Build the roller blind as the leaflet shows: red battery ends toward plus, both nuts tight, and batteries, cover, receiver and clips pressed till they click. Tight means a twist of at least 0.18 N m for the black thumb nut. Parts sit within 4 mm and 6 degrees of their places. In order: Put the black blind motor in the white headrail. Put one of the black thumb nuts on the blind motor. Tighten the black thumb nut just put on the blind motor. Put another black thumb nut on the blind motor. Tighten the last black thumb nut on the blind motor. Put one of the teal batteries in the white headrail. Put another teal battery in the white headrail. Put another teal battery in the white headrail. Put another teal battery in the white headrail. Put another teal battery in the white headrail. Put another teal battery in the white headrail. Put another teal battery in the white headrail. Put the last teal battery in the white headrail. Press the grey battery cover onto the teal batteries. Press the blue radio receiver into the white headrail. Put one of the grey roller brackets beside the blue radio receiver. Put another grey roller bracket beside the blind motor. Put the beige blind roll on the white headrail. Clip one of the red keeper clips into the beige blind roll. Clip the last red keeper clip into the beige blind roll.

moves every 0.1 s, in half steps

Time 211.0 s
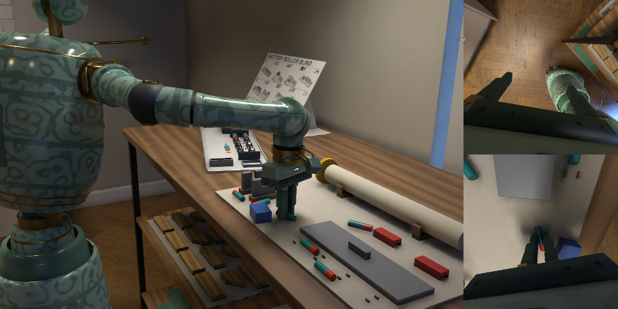C517 R531607486500600500428500431013e459545493 L330580703500600500581500441110e262541683

R500498500
hold
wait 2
R500478500
R500456504500498500500e496486498
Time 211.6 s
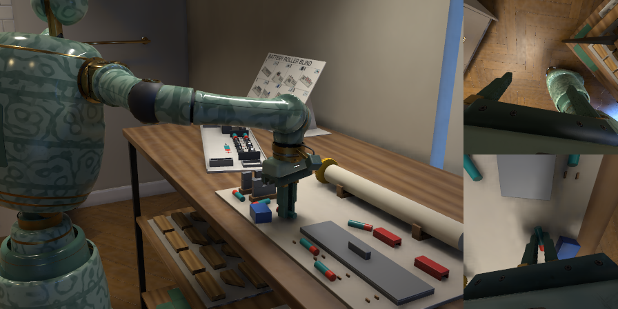C517 R531604486500600500428500431012e459544493 L330580703500600500581500441110e262541683

R497440523500488500500
R493438551500476500500
R487450586500458500500
R485464617502442501500
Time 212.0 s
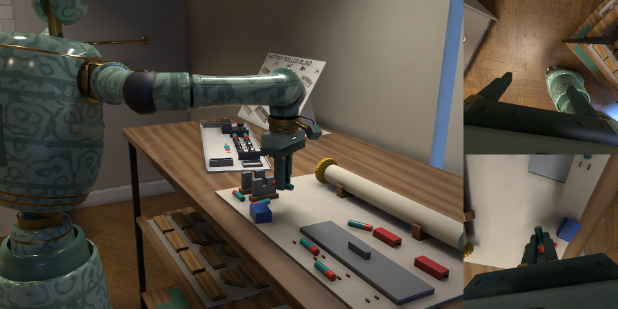C517 R529593499501600500445500416012e456538492 L330580703500600500581500441110e262541683

R483478632502434501500e509494505
R482488638502432501500
R482494638502430501500
R482498638502432501500
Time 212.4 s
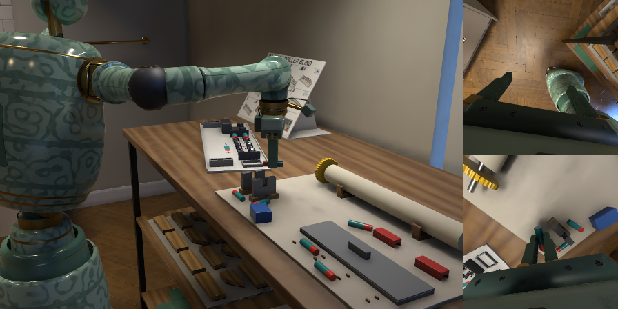C517 R526590527501600500491500400012e459537494 L330580703500600500581500441110e262541683

R482502638502432501500e546508529
R481504640502430501500
R484504639502430501500
R482506638500432500500
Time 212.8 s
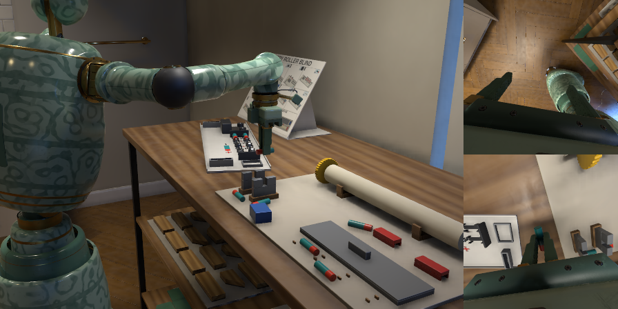C517 R522591556500600500540500408012e470538502 L330580703500600500581500441110e262541683

R482508638500432500500
R483510636502432501500
R483512636502432501500
R483512636502434501500
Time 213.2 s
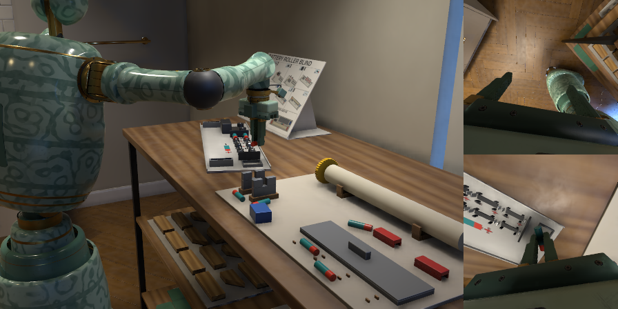C517 R519593581500600500575500434012e485541517 L330580703500600500581500441110e262541683

R483512636503434499500
R484514635501432498500e548522608
R483516632501434498500e539516612
R484516626501438498500e529516611
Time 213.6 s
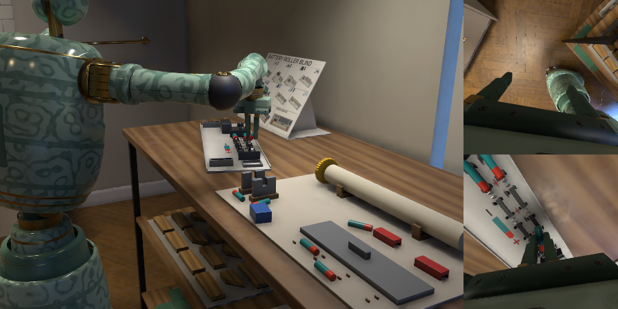C517 R515596613500600500598500482012e495546540 L330580703500600500581500441110e262542683

R487518609502446501500e517514598
R489518587502456501500
R494518558503472499500
R496518532501484498500
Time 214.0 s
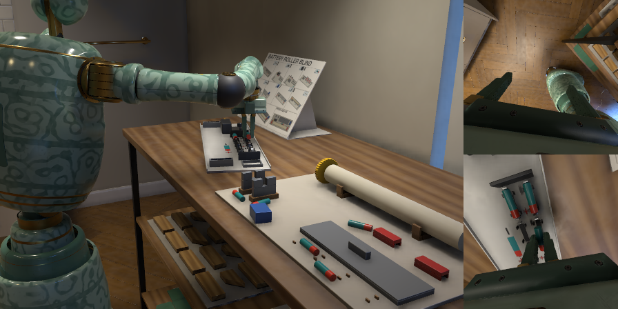C517 R513600630500600500600500510012e498549557 L330580703500600500581500441110e262541683

R499510511
R501502503501498498500
hold
R501500498
hold
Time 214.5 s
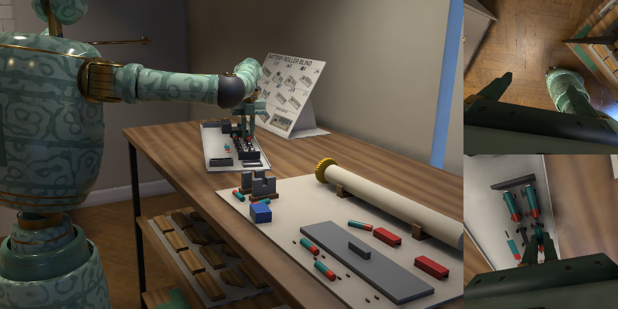C517 R513602631500600501599500512012e498549559 L330580703500600500581500441110e262541683

hold
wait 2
R500504500
R500510500
R498512499
